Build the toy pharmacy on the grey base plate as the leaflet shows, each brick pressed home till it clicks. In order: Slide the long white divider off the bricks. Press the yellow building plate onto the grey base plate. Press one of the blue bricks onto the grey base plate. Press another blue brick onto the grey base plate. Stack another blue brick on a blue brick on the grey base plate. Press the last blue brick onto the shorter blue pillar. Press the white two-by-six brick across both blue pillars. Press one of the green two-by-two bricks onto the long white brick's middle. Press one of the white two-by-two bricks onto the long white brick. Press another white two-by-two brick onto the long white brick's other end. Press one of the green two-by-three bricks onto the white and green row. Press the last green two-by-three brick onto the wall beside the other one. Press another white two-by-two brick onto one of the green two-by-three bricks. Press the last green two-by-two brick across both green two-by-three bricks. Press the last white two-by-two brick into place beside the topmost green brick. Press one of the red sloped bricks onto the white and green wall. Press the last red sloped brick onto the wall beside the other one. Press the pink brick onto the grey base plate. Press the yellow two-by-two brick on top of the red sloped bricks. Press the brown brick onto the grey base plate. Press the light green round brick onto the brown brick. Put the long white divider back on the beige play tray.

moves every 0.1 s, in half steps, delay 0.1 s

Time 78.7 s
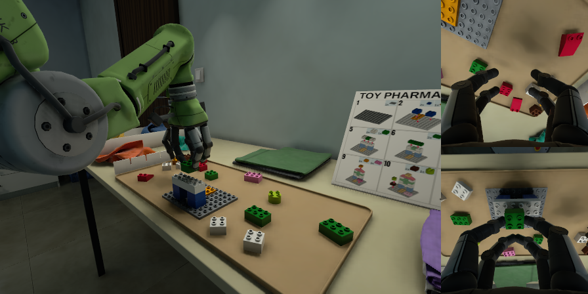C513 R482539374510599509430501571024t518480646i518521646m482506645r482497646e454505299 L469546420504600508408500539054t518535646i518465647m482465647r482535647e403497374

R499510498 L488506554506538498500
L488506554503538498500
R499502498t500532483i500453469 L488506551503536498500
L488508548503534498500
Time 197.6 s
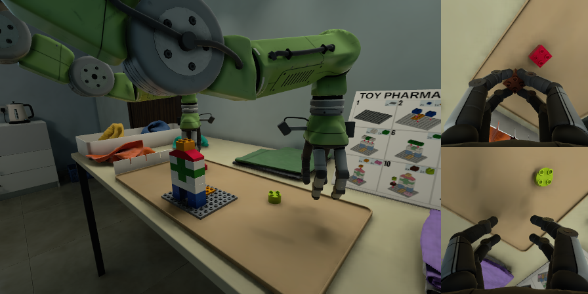C513 R552547352500600500513500599054t518465646i518535646m482535646r482465646e486486311 L474551439500600501490501401004t520510645i518490646m482491645r482512645e416486387

L546496397497494500500
L547496398499494498500
L544496398499494498500
L544496398
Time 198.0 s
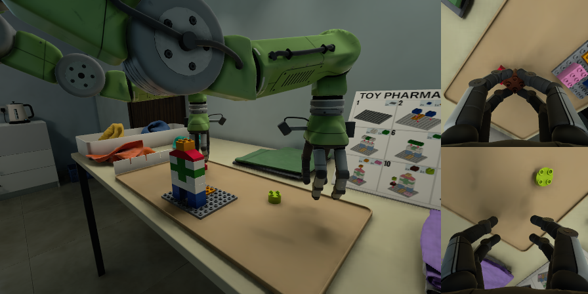C513 R552547352500600500513500599054t518465646i518535646m482535646r482465646e486486311 L484550418500600501494501400004t520510645i518490646m482491645r482512645e417486379

L544496398497496500500
L545496400498494501500
L547496398500494500500
L547500398499494498500
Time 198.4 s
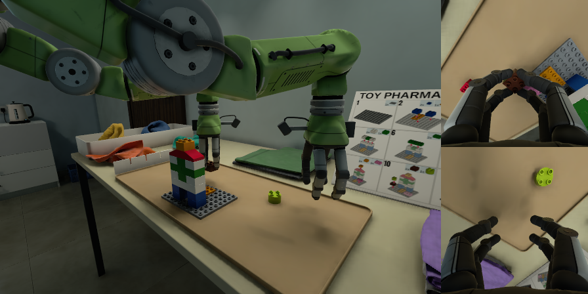C513 R552547352500600500513500599054t518465646i518535646m482535646r482465646e486486311 L494549397499600501498501400004t520510645i518490646m482491645r482512645e421484372

L542502402499494498500
L538500413
L528500427499496498500
L514502442
